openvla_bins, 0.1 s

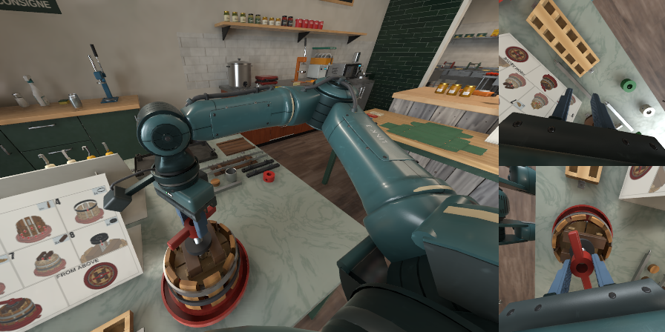R -114 122 343, 1 83 56, -83 -31 47, 38. L -499 242 135, 1 83 56, -41 51 -75, 35. Base. Camera 528, 0 -82 -57

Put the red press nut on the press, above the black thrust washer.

128 130 129 128 128 128 1 128 128 128 128 128 128 81 128 128 128
